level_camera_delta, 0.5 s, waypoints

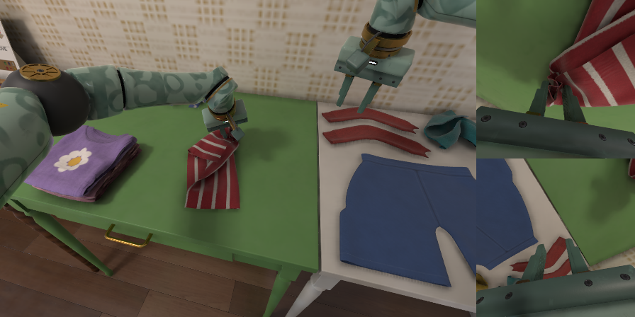R 244 251 419, 4 99 17, -85 -6 53, 34. L -25 423 534, 10 91 40, -97 19 -18, 24. Base. Head 12 45. Camera 1254, 0 71 71, 100 0 0

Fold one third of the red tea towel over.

R499500500 L500491501500500500512 B500500500 E500500
